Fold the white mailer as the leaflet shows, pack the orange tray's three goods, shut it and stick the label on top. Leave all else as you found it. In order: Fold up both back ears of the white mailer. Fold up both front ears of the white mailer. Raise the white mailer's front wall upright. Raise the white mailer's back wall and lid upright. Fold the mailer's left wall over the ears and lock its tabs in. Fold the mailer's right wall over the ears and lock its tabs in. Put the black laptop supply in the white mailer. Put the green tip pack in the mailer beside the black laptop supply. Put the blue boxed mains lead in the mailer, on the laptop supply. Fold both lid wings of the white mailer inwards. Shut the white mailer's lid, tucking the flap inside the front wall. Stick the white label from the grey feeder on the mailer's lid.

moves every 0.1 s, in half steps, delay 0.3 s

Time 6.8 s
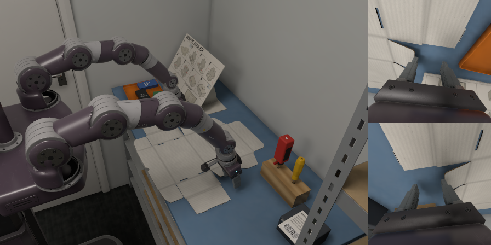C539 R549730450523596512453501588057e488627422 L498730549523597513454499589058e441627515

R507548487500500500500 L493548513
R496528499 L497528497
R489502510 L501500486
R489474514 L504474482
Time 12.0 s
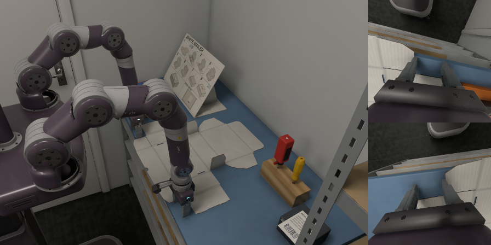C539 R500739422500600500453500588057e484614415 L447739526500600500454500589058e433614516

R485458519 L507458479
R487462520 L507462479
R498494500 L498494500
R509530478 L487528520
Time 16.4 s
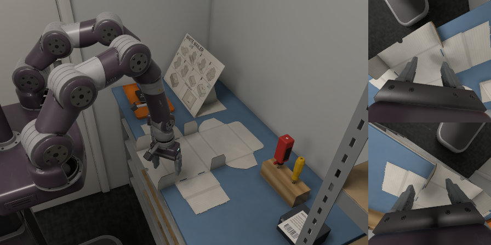C539 R486714445504600500406504533079e466591430 L478714494501600498526502597060e441598488

R495496497497430495500 L545548482497570495500
R495498497499436496500 L520562492497564495500
R496500499499460498500 L505544497499540496500
hold
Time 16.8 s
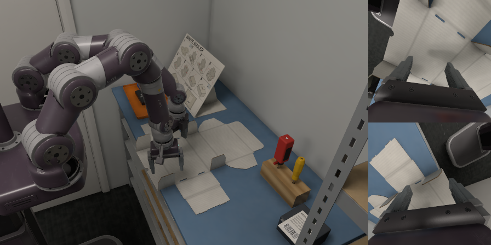C539 R486713445507600502402507482094e465589430 L497718487500600495571504571094e448611484

hold
hold
R496524499 L498532501
R498552500 L498562501
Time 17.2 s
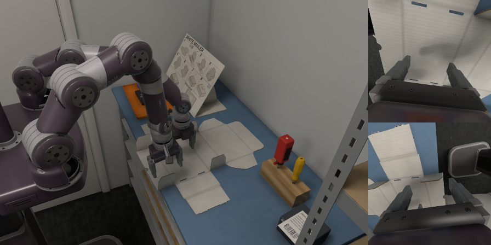C539 R486713445507600504412508453094e466589430 L500727486500600495589503545094e450620483

R500566500 L498556500
R500560500 L500532500
R500544500 L498518500
R501528502 L494514499500500500500
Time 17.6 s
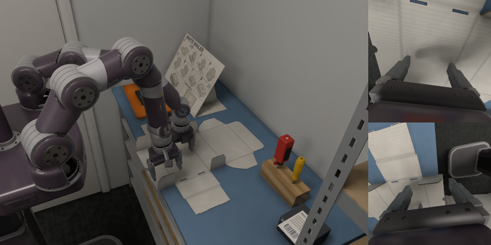C539 R486719444507600503412508453094e467594431 L499733486500600495589502545094e451626484

R507514504 L494516499
R511502507 L496522499
R515490508 L494526499
R518480510 L494530499
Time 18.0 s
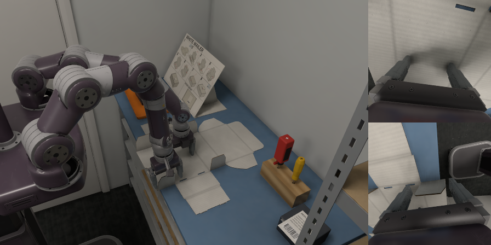C539 R486729445507600503412508453094e469604432 L500738486501600495589501546094e451630484

R524472512500500502500 L492532498
R533468518499500504500
R542470522499500504500
R549470526500500502500
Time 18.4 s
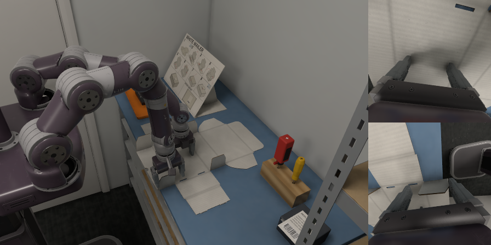C539 R489728446508600503412508453094e471603433 L500738486502600497589500546092e451631483

R557474530500500500500
R560484533500500502496
R560496533
R561506531500500500486
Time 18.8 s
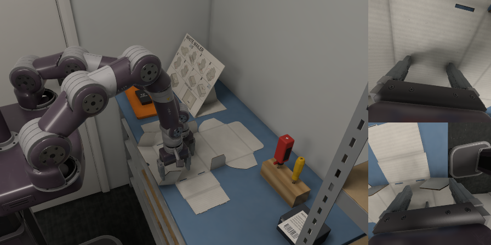C539 R495721449504600502412504453094e473599433 L500738486502600497589499546092e451632483

R551516526
R539520519500500500488
R526522512
R519520508 L494528499
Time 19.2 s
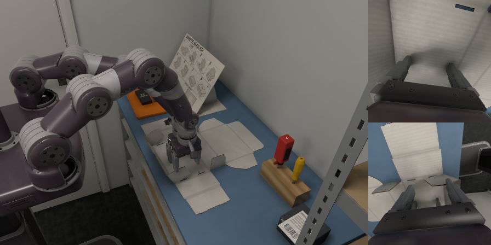C539 R505718455500600500412500453078e476602433 L500738486502600497589499546092e451631483

R511516505 L494514499
L494492499
R500510500 L494454499
L494414499
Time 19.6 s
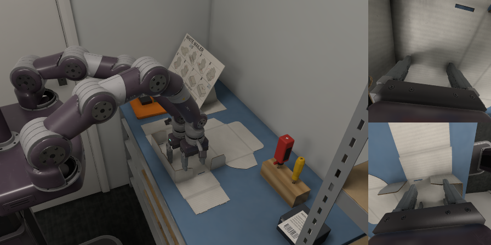C539 R511721458500600500412500453065e478608434 L500738486502600497589499546092e451631483

L487398493
L476406488
L450440476
L434482466
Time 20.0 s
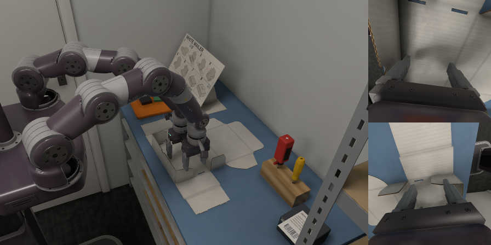C539 R512722458498600499412498453066e478609434 L500729486501600495589501546094e451622483

L451536474
L479574491
L500586502
L511578507
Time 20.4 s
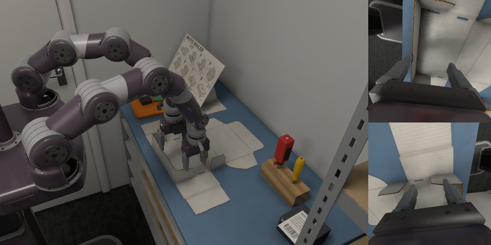C539 R512722458499600499412499453066e478609434 L490717481501600495589502546094e446606481

L513556507
L509532504
L503518503
L502514500
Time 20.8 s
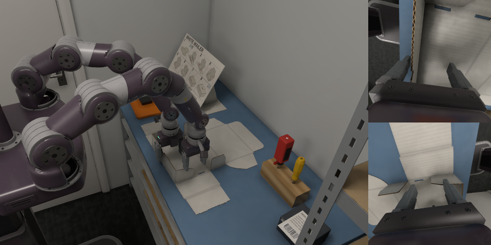C539 R512722458499600499412499453066e478608434 L489733481499600495589503546094e449619481

L500516500
R500508500500500498504 L500522500
R502494500 L498526500
R507480504500502498514 L498530500
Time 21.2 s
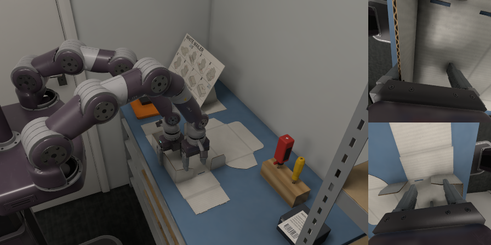C539 R512722458499600500412499453065e478609434 L490738481501600495589502546093e450624481

R529468515504502493500 L498530501
R551468526507500487507 L498530501
R573484538510500482500
R584504544512500476507
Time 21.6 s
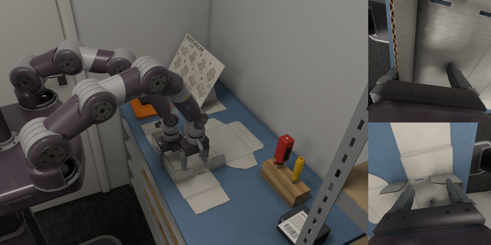C539 R512719458500600500412500453080e478607434 L491738481503600497589498546092e450624481

R586514545512500474500
R582512544514500477500
R553508529510500484500
R522506511
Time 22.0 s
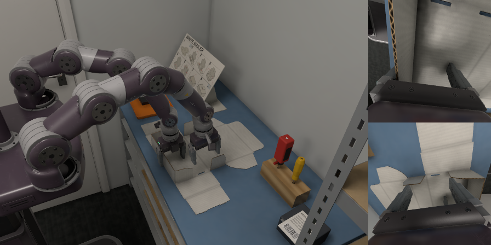C539 R525716465513599507413515454094e479609434 L491738481504600498589497546092e450624480

hold
hold
hold
hold
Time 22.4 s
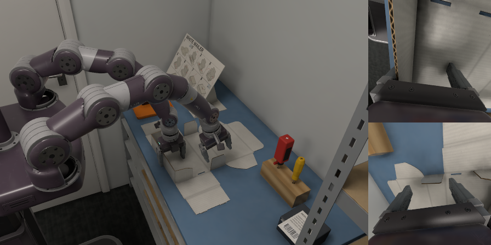C539 R536717471524596513415528455094e481615435 L491738481504600498589497546092e450624480

R505504503
R509506504
R511508507
hold
hold
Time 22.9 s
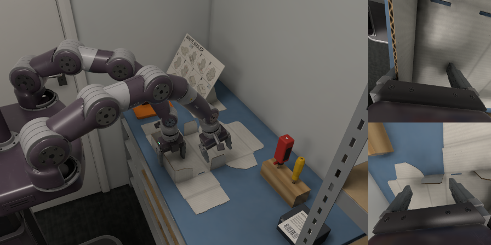C539 R536717471525596513415528455094e481615435 L491738481504600498589497546092e450624480

R506508501
R505540503
R505572503
R505582503
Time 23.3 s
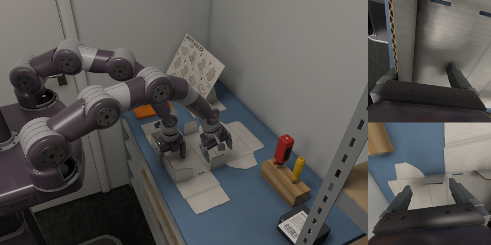C539 R536718471525596513415528455094e481616435 L491738481504600498589497546092e450624480

R504570501
R498542500
R495514497500500500500
R489494493498500501500
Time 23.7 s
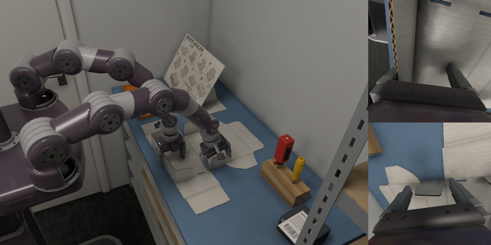C539 R537731472524596513415527455094e482627436 L491738481504600498589497546092e450624480

R483482492497500505500
R476474488496500509500
R471470485495500511500
R464470479493500513500
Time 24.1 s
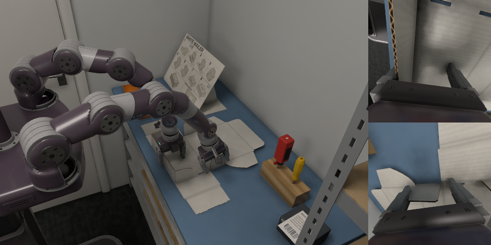C539 R535732470524596512415527455094e482629436 L491738481504600498589497546092e450624480

R455474475491500514500
R449478474490500516500
R445486471492500519496
R445496471492500519500
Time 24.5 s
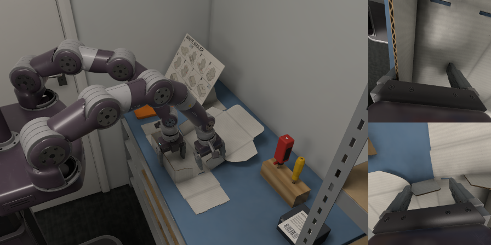C539 R529724467519598510414521454094e481618435 L491738481504600498589497546092e450624480

R449506472490500518484
R458514476490500518500
R469520482492500517488
R478524487493500513500
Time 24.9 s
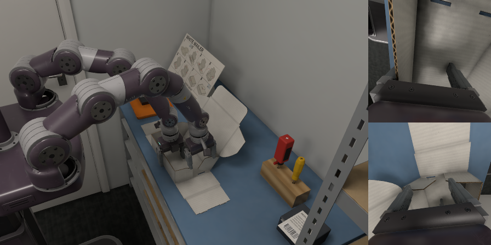C539 R518720462510599505412511454079e478609434 L491738481504600498589497546092e450624480

R484526490494500509500
R484528496496500507500
R485528505496500507500
R484530508496500509500
